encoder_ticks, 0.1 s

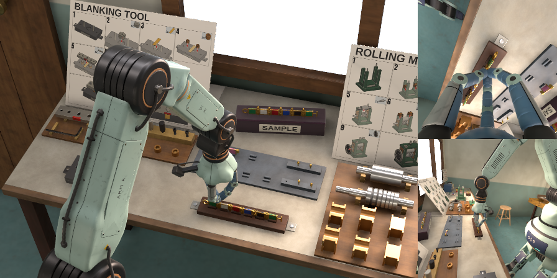R joints 23 25 116 7 31 -21, 381 -168 861, 0 1 -100, 99 -14 0, 0, tips 0 -7 147, 7 4 147, -6 4 147. Torso joints 255. Camera -641 -396 2171, 67 16 -73, 18 -98 -5
2306,2333,3370,2131,2399,1812,0,0,-7,147,7,4,147,-6,4,147,255

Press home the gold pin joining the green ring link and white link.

2306,2338,3370,2132,2395,1810,0,0,3,141,-8,-4,138,7,-4,138,255
